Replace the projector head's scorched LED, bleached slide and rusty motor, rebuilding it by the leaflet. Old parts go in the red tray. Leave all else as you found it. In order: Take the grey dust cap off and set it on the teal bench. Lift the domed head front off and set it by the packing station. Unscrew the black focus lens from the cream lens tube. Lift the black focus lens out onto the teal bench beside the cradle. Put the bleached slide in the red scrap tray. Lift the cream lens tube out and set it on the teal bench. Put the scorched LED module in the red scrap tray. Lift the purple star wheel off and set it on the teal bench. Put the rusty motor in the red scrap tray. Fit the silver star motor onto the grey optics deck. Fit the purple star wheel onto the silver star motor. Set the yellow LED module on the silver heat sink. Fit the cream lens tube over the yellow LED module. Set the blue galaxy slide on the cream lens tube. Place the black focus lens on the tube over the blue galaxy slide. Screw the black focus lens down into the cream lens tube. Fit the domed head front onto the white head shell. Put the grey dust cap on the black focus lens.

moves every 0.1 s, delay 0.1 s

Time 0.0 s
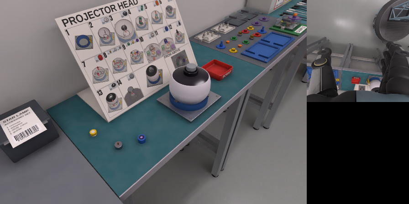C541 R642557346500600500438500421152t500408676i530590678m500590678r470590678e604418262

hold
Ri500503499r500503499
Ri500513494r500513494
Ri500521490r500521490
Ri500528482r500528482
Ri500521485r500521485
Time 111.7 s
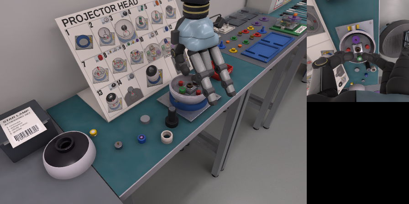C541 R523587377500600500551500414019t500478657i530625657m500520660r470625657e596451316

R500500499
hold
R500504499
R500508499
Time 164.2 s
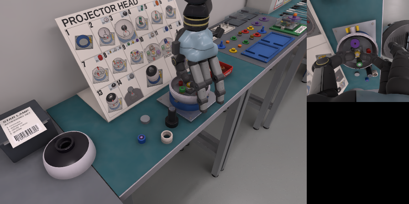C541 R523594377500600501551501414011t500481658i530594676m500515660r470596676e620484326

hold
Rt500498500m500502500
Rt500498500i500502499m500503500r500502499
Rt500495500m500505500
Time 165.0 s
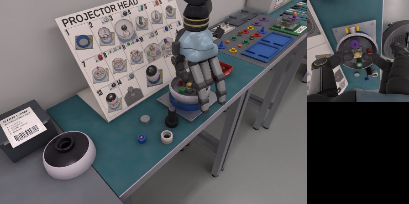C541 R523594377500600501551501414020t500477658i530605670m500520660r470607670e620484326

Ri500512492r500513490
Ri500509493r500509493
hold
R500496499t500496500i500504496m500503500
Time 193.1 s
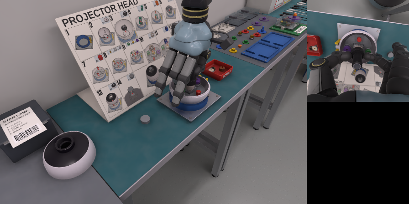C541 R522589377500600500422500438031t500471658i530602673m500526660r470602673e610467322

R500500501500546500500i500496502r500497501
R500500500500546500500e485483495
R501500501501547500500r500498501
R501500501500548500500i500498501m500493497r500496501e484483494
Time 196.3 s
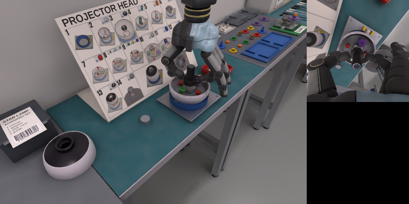C541 R523589377500600500598500482040t500466657i530607670m500530660r470606671e560435306

R501499501500447500500i500515489r500516489e528506506
R501499501500447500500i500510492r500512491
R500499501499448500500i500505495r500508494
R500499500499448500500i500505496e527509507
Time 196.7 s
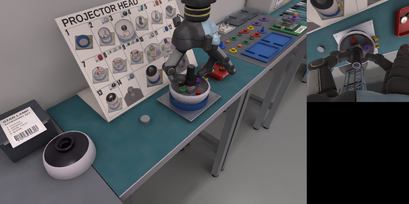C541 R523588377500600501584499554040t500467657i530620661m500531660r470622659e570437309

R500499501499448500500
R501499501500448500500i500503497r500501499e528511507
R499500501500449500500i500504496
R499500500499450500500
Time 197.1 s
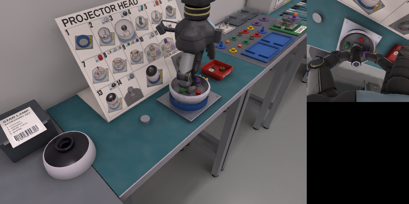C541 R523588377500600501525499597040t500467657i530621661m500531660r470624657e580441312

R499500500499450500500i500503497e526515508
R499500501499450500500
R500500500500450500500
R499500500500450500500i500503497e524517507
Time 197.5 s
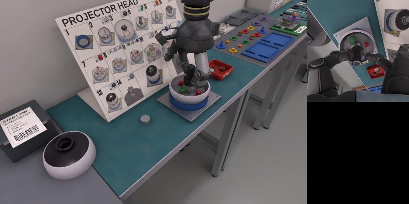C541 R523588378500600500455500589040t500467657i530619662m500531660r470625657e590447315

R499500499500450500500i500503497
R500501500499451500500
R499500500499452500500i500506494e521519508
R498500500500452500500
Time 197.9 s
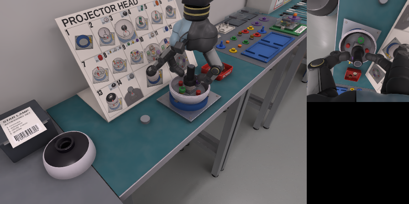C541 R523588377500600500408500538040t500467657i530618663m500531660r470625657e599454318

R500501500500452500500e520520507
R499501499500453500500
R499501499499454500500e517520506
R499501499500454500500e516520506
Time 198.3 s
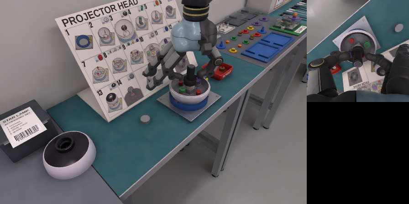C541 R522588377500600500404500472040t500467657i530619662m500531660r470625657e607462321

R499501499500454499500
R500501499500454499500e514519506
R500501499500454500500
R501501499500454500500e514520504
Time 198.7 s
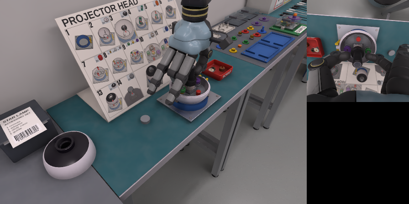C541 R522589377500600500441500419040t500467657i530619662m500531660r470625657e613470323

R500501499500454500500
R499502499499455500500e511520505
R500501500500456500500
R500501499500460500500e509515503
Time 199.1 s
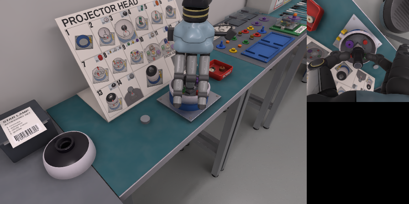C541 R523589377499600500502500400040t500467657i530619662m500531660r470625657e618478324

R500501499500466499500t500501500m500499500
R500502500500478499500t500504500m500496500e504510503
R500501500500490500500t500505500m500495500
Rm500495500
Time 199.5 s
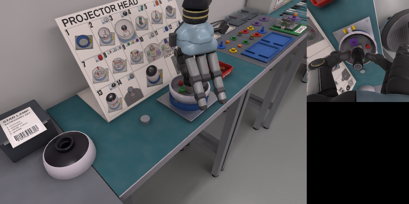C541 R523589377500600500536500407035t500470657i530619662m500528660r470625657e620482325

R500499500500500500500t500500501m500499500
Rt500499500i500505496m500497499r500499501
R500500500t500501499i500502498m500494497r500494505
Rt500504498i500497502m500492497r500493506
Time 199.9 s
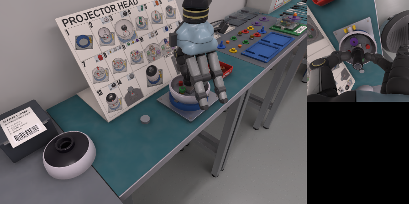C541 R523589377500600500536500407033t500470658i530620661m500527660r470624658e620482325

R500500500500507500500i500493506r500493506
R499500500500518500500t500505498i500493505r500492506
R499500500500530500500i500496503m500493498r500492506e494489498
R499500500500539500500i500496502r500492506
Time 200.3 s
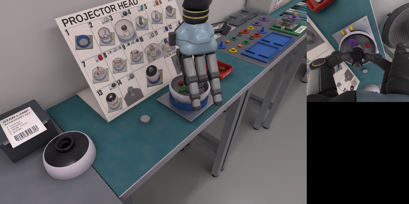C541 R523589377500600500514500401031t500471657i530611668m500526660r470614666e618479325

R500500500500544500500t500505499i500495503r500492505e491485497
R499499501500545500500i500496502r500492505
R500500501500545500500i500494504r500493504e490485497
R500500501501544500500i500494504r500493504
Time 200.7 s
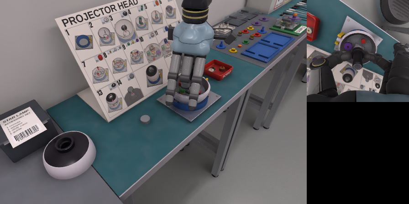C541 R522589377500600500453500412031t500472657i530606671m500526660r470605671e614472324

R500500500501545500500e488483496
R500500500500546500500i500499501r500495503
R500500501500547501500e487484496
R500500501500546500500i500502498r500497501
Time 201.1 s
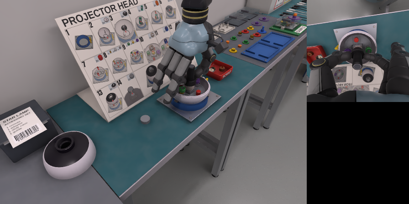C541 R522589377500600501409500459031t500471658i530603673m500526660r470599675e608465322

R500500500500546500500i500504497r500499500e484483495
R500500501500547500500
R501500501500548501500r500498501e484483494
R501500501500548500500e483483495
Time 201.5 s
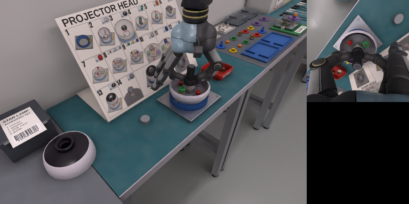C541 R523589377500600500403500525031t500471658i530601674m500525660r470598675e601457319

R501500501500548500500
R500500500500548500500e480483494
R500500500501549500500
R501500500501549500500e480485493
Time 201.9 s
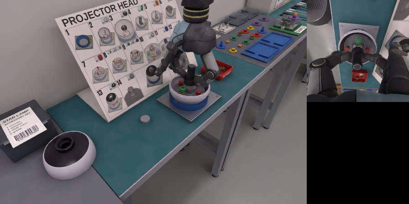C541 R523589378500600500442500581031t500471658i530601674m500525660r470596676e593450317

R500500500500549500500
R501500500500550501500
R500500500501550500500e477485493
R500500499501550500500
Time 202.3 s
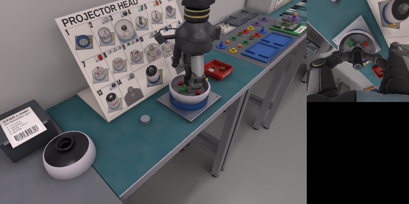C541 R523589377500600500509500600031t500471658i530601674m500525660r470596676e584444314

R501501499500551500500
R501500499500552500500e475488493
R500500499500552500500
R500501499501552500500e476490493
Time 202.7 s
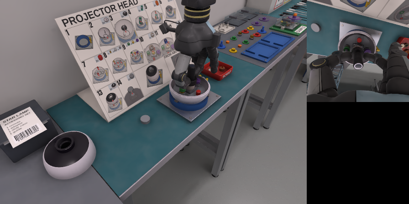C541 R523590377500600500574500568030t500472658i530601674m500525660r470596676e574439311

R500500499501553500500
R500500499500553500500
R500500499500553500500t500503499i500505497m500495498e475493494
R499501499500552500500t500501499i500502499m500498499
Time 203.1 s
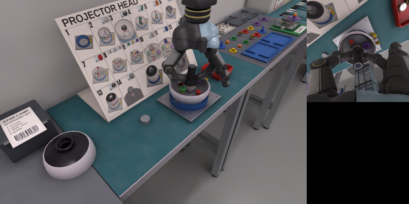C541 R523589377499600500600501498030t500472658i530601674m500525660r470596676e563436308

R499500499500552500500t500499500i500500501m500501500
R499500499500545499500i500499500e478497494
R500500500500535499500t500499500m500501500
R501500500500521500500t500499500i500498501m500501500
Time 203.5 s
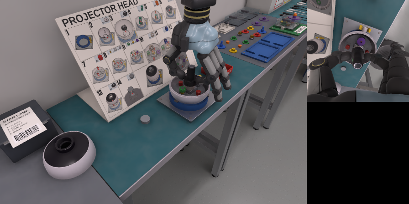C541 R523590377500600500579500439033t500470658i530601674m500527660r470596676e555434306

R500500500500507500500t500496500i500502499m500504500r500505497
R500500500500492500500t500496500m500504500
R500499500500479500500i500502499
R500499500500465500500t500499500i500512493m500501500r500512493e517502504
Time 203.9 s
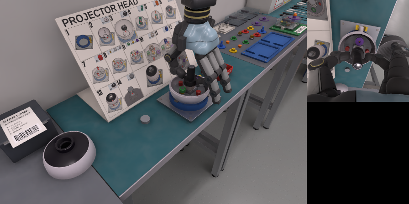C541 R523589377500600500583500444040t500467657i530602674m500531660r470600674e555434306

R501499500500454500500i500514490r500515491
R501499501500448500500i500513491r500516490e525505506
R501498501500447500500i500513490r500514490
R500498500500447500500i500510492r500511492e526506506
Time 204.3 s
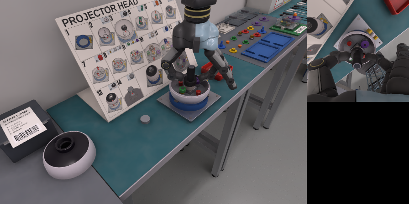C541 R523589377500600500599500510041t500467657i530617664m500531660r470617664e564436308

R500499500500447500500i500508493
R501500501500448500500r500504496e527509507
R500499501500448500500r500502498
R500499501499448500500e528512507
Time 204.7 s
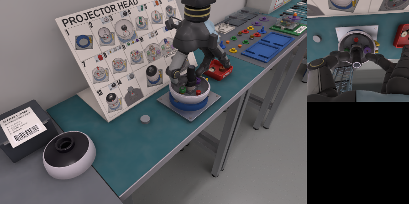C541 R523588377500600501566499575041t500467657i530624657m500531660r470623658e575439310

R499500500499449500500
R499500501499450500500e526514508
R499500501500450500500
R500500501500450500500e526515507
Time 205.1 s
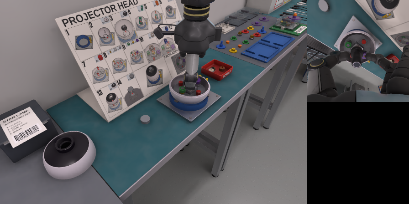C541 R523588378500600500499500600041t500467657i530624657m500531660r470625657e585444314

R500500500500450500500
R499500500499450500500e525517508
R498500500499450500500
R499501500499451500500e523519508
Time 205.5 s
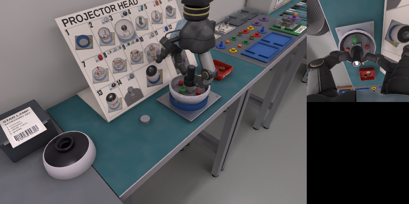C541 R523588378500600500433500574041t500467657i530624657m500531660r470625657e595451317

R499500500500451500500
R499500499500452500500e521519506
R499501499500452500500
R499501499500453500500e519520507
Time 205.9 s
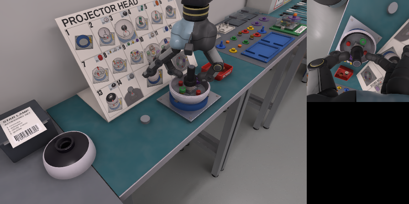C541 R522588377500600500401500514041t500467657i530624657m500531660r470625657e603459319

R500500500500453500500
R499501499500454500500e516520506
R500501499500454499500
R499501499500454499500e513520506
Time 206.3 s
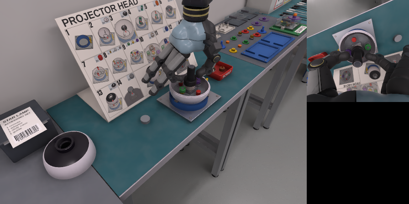C541 R522589377500600501414500450041t500467657i530624657m500531660r470625657e610466322

R499501499500454500500
R500502499499455500500e513520505
R501501499500455499500
R500501499500456499500e511519505
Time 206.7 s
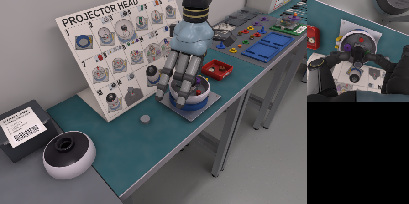C541 R522589377500600500462500407041t500467657i530624657m500531660r470625657e615474324

R500501500500456500500
R501502500499457500500
R500501500500462500500e507514503
R499501499500471500500t500503501m500498500
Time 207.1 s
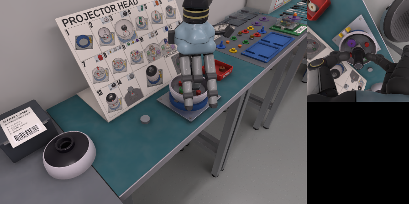C541 R523589377500600500521500402041t500467657i530624657m500531660r470625657e619481325

R500501499500483500500t500506501m500495500
Rt500505500m500495500
R500500499500499500500t500505500m500495500
R500500500t500499499m500499499
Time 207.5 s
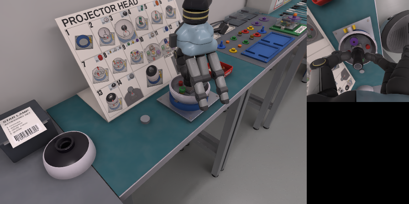C541 R523590377500600500536500407033t500471658i530624657m500527661r470625657e620482325

Rt500500499i500498502m500496498r500498502
Rt500502498i500493506m500493497r500493506
R500500500500502500500t500504498m500492497
R500500500500511500500i500492506r500492506e498498500
R500499500500522500500t500505498i500492506m500493497r500492506
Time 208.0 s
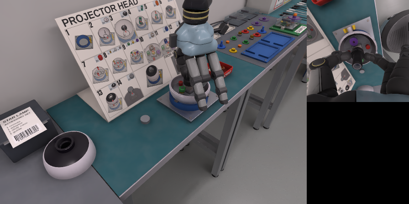C541 R523590377500600500534500406031t500471657i530619662m500525660r470619662e620482325

R499499500500533500500i500492506r500492506e494489498
R499500500500540500500i500492505r500492505
R499500500500544500500i500492505r500492505e489485498
R500499501501545500500t500505499i500492505m500492498r500492505
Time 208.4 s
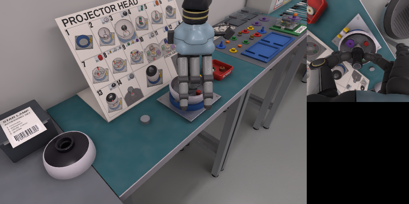C541 R522590377500600500486500401031t500471657i530609669m500525660r470609669e616476324

R500500501500545500500i500492505r500492505e490484497
R500499501500545500500i500492505r500492505
R500500501500545500500e488484496
R500500500500546500500
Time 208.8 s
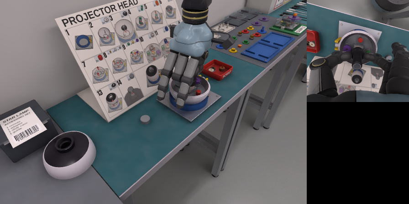C541 R522590377500600500429500430031t500471658i530600674m500525660r470600674e611469323

R500500500500546500500e488484496
R500500501500546500500
R500500501500546500500e486483495
R501500501501547500500
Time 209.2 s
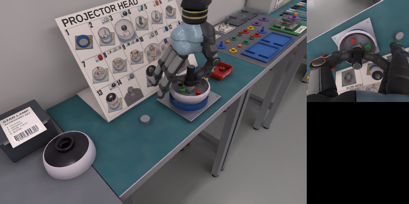C541 R522590377500600500401500488031t500471658i530598675m500525660r470598675e605462321

R501500500501547500500e484483494
R501500500500547500500
R501500500500548501500
R500500500500548501500e481483494
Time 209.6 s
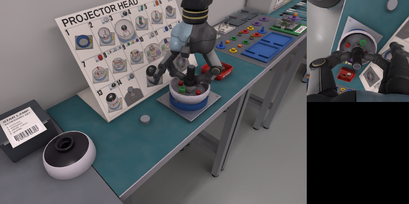C541 R523590378500600500415500553031t500471658i530598675m500525660r470598675e597454318

R500500500501548500500
R501500500500549500500e480485494
R500500500500550500500
R501500500500551500500e479486493
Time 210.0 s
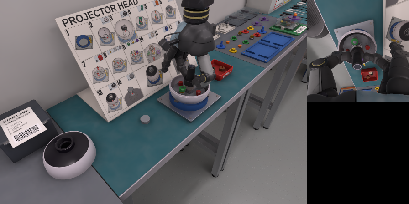C541 R523590377500600500469500595030t500471658i530598675m500525660r470598675e589447316

R501500500501551500500
R501500499501550500500e478486493
R500500499501550500500
R500501499500551500500
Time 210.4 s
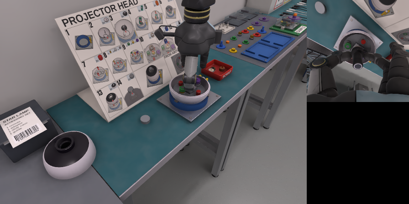C541 R523590377500600500540500592030t500471658i530598675m500525660r470598675e579442313

R500500499500552500500e476490493
R500500499501552500500
R501500500501553500500
R499500499500548500500e478493494
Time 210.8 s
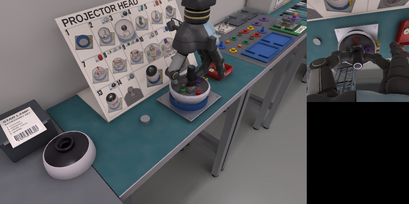C541 R523590377500600500591500541030t500471658i530598675m500525660r470598675e568437309

R500500499500539500500
R501500500500528500500
R500500500500520500500
R500501500500516499500
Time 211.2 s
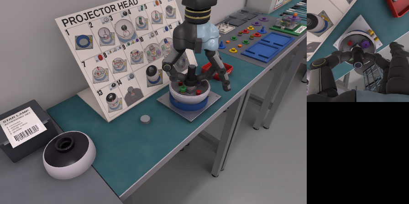C541 R523590377499600500599501490030t500471658i530598675m500525660r470598675e563436308

R500500500500515499500e493498499
R499500499500511500500
R500501500500506500500
hold
